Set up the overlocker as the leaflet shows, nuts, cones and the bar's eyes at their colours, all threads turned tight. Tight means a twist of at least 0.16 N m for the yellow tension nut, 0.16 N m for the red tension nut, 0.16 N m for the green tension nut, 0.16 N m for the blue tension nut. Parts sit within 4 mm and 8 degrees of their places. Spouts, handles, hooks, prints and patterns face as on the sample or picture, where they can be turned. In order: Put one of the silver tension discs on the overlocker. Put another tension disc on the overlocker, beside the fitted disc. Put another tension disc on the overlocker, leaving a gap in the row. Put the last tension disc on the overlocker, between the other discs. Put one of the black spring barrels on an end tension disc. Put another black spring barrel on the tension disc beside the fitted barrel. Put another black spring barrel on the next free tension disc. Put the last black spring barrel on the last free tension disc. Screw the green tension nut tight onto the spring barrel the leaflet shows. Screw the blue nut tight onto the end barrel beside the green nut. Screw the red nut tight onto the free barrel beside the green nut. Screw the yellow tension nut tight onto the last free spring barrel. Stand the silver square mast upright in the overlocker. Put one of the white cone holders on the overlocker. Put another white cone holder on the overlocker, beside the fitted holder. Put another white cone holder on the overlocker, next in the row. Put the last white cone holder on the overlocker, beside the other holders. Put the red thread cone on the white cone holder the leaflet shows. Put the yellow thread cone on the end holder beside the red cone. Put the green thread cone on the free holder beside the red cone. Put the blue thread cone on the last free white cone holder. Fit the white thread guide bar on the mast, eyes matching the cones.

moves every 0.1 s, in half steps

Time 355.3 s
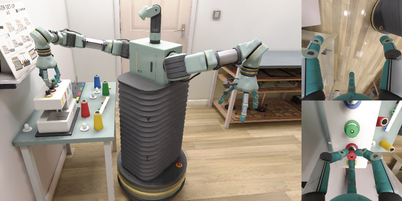C528 R375613504500600500589500454019t500483646i514509646m484509646e380570573 L596608442500600500425500566142t500582647i571459647m429459647e528564441

R502496502498642500500t500513494
R502496502498642500500
R502496504498642500500
R500496504500640500500
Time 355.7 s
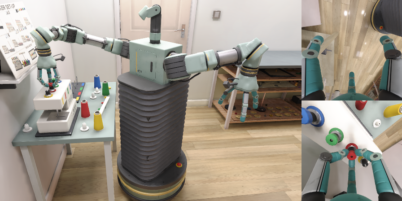C528 R375613504500600500529500404019t500483646i514509646m484509646e382562574 L596608442500600500425500566142t500582647i571459647m429459647e528564441

R500496504500640500500
R500496502500640500500
R500496504500642500500
R500496504500642500500
